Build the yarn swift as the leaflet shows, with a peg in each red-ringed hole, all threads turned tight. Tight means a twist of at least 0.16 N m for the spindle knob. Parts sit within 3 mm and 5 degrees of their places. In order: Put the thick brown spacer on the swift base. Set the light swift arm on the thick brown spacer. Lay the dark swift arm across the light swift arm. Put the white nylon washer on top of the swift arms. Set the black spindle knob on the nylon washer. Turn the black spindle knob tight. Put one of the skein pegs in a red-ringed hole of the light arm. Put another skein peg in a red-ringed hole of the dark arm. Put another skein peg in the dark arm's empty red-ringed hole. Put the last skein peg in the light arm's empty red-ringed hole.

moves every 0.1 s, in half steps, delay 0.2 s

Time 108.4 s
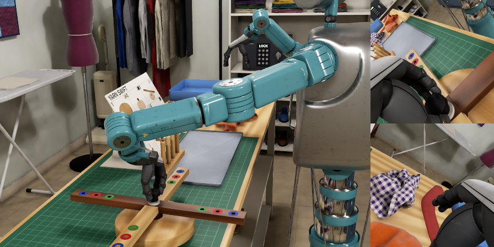C517 R554584738500600500422500563096t515488623i521606624m504606625e629580736 L477625515502600497459498409029t516474624i524430625m507430624e529564513

L499500499500472500500t500501500i500498500m500498500
L499502499499438501500t500502500i500498500m500498500
L500500497499404501500t500505500i500496500m500496500
L502498496501388501500t500505500i499496500
L501496499501386501500i499498500m500498500
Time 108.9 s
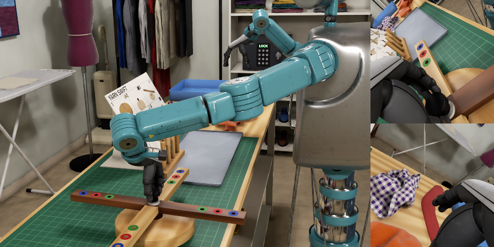C517 R554584738500600500422500563096t515488623i521606624m504606625e630580736 L477626514503600496494497400035t516477624i524427625m507427625e540559501

L500498500501392501500t500502500
L501500499501400501500
L501500499501418501500
L500498500501438501500
L499498501501450501500
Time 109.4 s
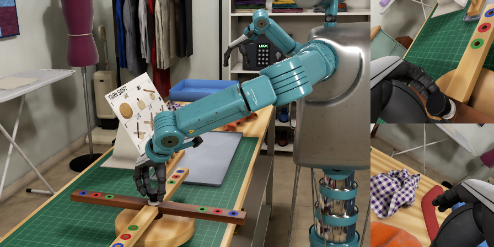C517 R554584738500600500422500563096t515488623i521606624m504606625e630580736 L477626514504600499578497438042t515481624i523424625m507424625e557546490

L500500500501452501500
L501500499500452500500
L501500501500454500500
L500500503503456500500
L500500500501454501500
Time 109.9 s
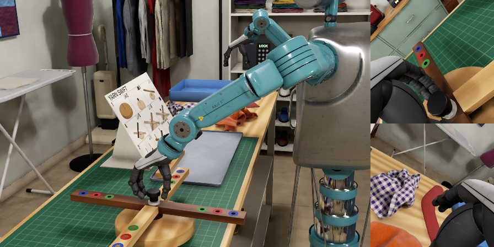C517 R554584738500600500422500563096t515488623i521606624m504606625e630580736 L477625513503600501598497479042t515481624i523424625m507424625e557537492

L500500497500454500500
L499500499500452500500
L500500500500432500500
L500500500500408500500
L500498500499428501500
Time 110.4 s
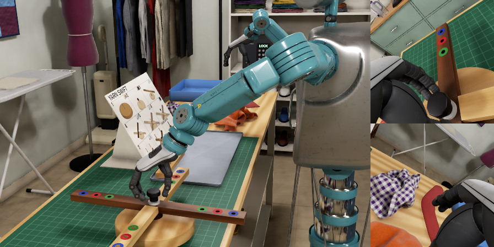C517 R554584738500600500422500563096t515488623i521606624m504606625e630580736 L478625514502600503598497522042t515481624i523424625m507424625e557540491

L500498500499468501500
L500500500500492500500
hold
L500502500500498500500
L500500500500476500500
